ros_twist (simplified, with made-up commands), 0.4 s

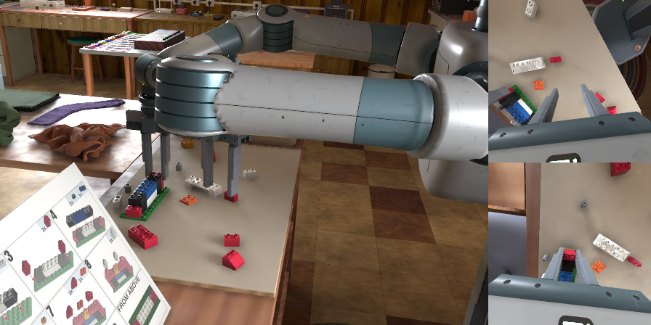R 737 -32 56, 0 0 -100, -100 -7 0, 30. L 545 49 92, 0 0 -100, -93 36 0, 58. Base. Camera 254 974 580, 23 -89 -41, -96 -26 3

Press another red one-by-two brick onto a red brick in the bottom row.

right_twist: {linear: {x: -0.001, y: 0.000, z: 0.001}, angular: {x: 0.00, y: 0.00, z: 0.00}}
right_gripper: {position: 0.020}
left_twist: {linear: {x: 0.000, y: 0.000, z: 0.000}, angular: {x: 0.00, y: 0.00, z: 0.00}}
left_gripper: {position: 0.058}
cmd_vel: {linear: {x: 0.000, y: 0.000}, angular: {z: 0.000}}
